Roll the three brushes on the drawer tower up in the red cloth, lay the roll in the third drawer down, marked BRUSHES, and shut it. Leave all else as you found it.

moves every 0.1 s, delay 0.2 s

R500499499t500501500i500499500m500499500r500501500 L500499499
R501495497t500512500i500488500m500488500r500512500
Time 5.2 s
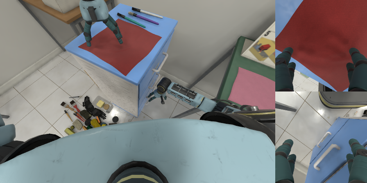C565 R536677315500600500401500486111t519434631i519566631m481566631r481434631e592601267 L461566339500600500599500514112t519566631i519434631m481434631r481566631e408521285 E493565

R504489494500499500500
R509476489500498500500t500511500i500489500m500489500r500511500
R514463482500497500500t500510499i500490499m500490499r500510499
R517451478500496500500t500511500i500490500m500490500r500510500
R518444477500495500500t500511500i500489500m500489500r500511500
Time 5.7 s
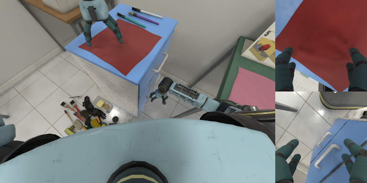C565 R538673313500600500401500485091t519447631i519554632m481554632r481446632e594600266 L461566339500600500599500514112t519566631i519434631m481434631r481566631e408521285 E493565

R517439481500494500500t500512500i500489500m500489500r500511500
R514435487499494500500t500512500i500489500m500489500r500511500 L499500499
R511432494499494499500t500511500i500489500m500489500r500511500
R509431500499494499500t500512500i500489500m500489500r500511500
R508430504499494499500t500512500i500488500m500488500r500512500
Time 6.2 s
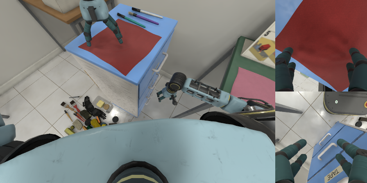C565 R545649306499600501402500478058t519464631i519539631m481539631r481461631e607588263 L461566339500600500599500514112t519566631i519434631m481434631r481566631e408521285 E493565

R507430505499495500500t500512500i500488500m500488500r500512500
R507430505499495500500t500506500i500487500m500487500r500513500
R507429505500494500500t500505500i500494500m500494500r500506500e506472517
R505429505500494500500i500494500m500494500r500506500e505467521
R502430504500494500500t500506499i500494498m500494498r500506498e503465523
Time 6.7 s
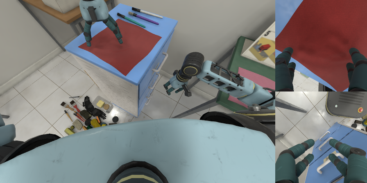C565 R548621308500600500404500471027t519479631i519523632m481523632r481477632e613577268 L461566339500600500599500514112t519566631i519434631m481434631r481566631e408521285 E493565

R496431503499495500500t500501499i500498499m500498499r500502499e497470528
R488432502499495500500t500499500i500499500m500499500r500501500e489475535
R481434500499496500500t500498500e480477542
R477437500500496500500e477475543
R478446499500496500500e479470536
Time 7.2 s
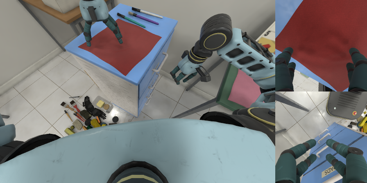C565 R547593309500600500407500464020t519482631i519518631m481518631r481482631e613564277 L461566339500600500599500514112t519566631i519434631m481434631r481566631e408521285 E493565

R482458498e484471526
R488472498e489478516
Re494489508
R497494499
hold
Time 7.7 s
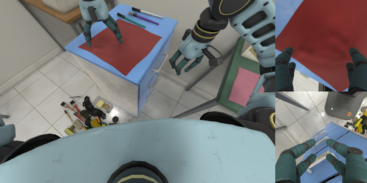C565 R540575309500600501408500460021t519481631i519519631m481519631r481481631e606554290 L461566339500600500599500514112t519566631i519434631m481434631r481566631e408521285 E493565

R499499499
hold
hold
hold
hold
R499499498
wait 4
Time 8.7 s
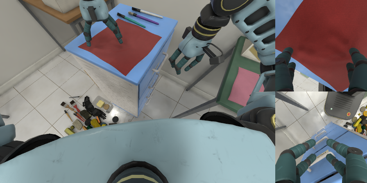C565 R539573309500600500408500460021t519481631i519519631m481519631r481481631e605553291 L461566339500600500599500514112t519566631i519434631m481434631r481566631e408521285 E493565

R499497499e498495501 L500497499
R499490499e499489501 L500490499e501491501
R500481499e499481501 L500481499e500482501
R500472499e499474501 L499473498e501475500
R500468499e498472502 L499468498e501472500
R500467499e498471503 L499467498e501472500
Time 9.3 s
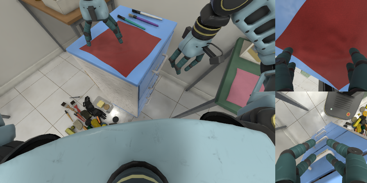C565 R539573309500600500408500460021t519481631i519519631m481519631r481481631e605553291 L462566339500600500599500514112t519566631i519434631m481434631r481566631e408522285 E493565

R499469499e498472502 L499469499e501473501
R499472499e499472501 L500472499e501473501
R499477498e500473500 L500477499e500474501
R500484498e501480499 L500484499e500480501
Re500490499 L499492499
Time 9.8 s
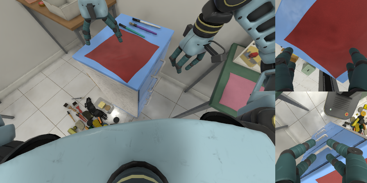C565 R539572309500600500408500460021t519481631i519519631m481519631r481481631e605553292 L461564339500600500599500514112t519566631i519434631m481434631r481566631e408521285 E493565

R500497499
hold
hold
hold
E498496
E490478
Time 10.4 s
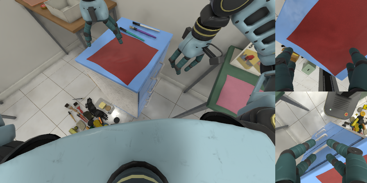C565 R539574309500600500408500460021t519481631i519519631m481519631r481481631e605553291 L461566339500600500599500514112t519566631i519434631m481434631r481566631e408521285 E493565

E479453
E471435
E472438
hold
hold
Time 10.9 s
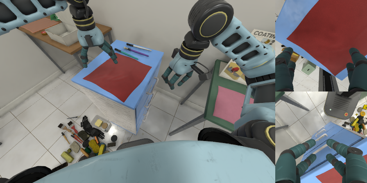C554 R533577309500600500412500453021t519481631i519519631m481519631r481481631e600556297 L453569333500600500598500521112t519566631i519434631m481434631r481566631e404524275 E488555

hold
hold
hold
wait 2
B500499502
B500494510
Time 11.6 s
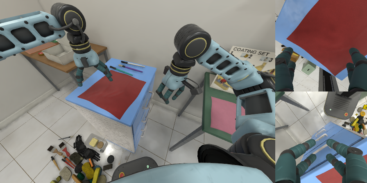C549 R529579309500600500414500449021t519481631i519519631m481519631r481481631e597558300 L448571329500600500597500526112t519566631i519434631m481434631r481566631e402526269 E485549

B500485523
B500475537
B500467548
B501461559
B502456567
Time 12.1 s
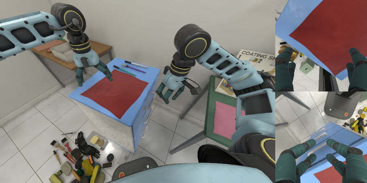C548 R530579309500600500414500449021t519481631i519519631m481519631r481481631e598558298 L449571330500600500597500526112t519566631i519434631m481434631r481566631e402526271 E485549

B502452573
B502450577
B502449578
B503450576
B502453571
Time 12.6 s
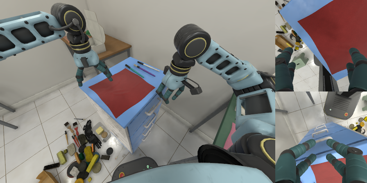C548 R529579310500600500414500449021t519481631i519519631m481519631r481481631e597558297 L448571330500600500597500526112t519566631i519434631m481434631r481566631e401526272 E485549

B502458565
B501464556
B501471545
B500479532
B500487519
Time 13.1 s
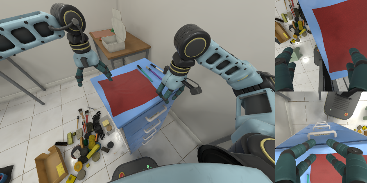C549 R529579309499600500414500449021t519481631i519519631m481519631r481481631e596558298 L448571329500600500597500526112t519566631i519434631m481434631r481566631e400526270 E485549

hold
hold
hold
hold
hold
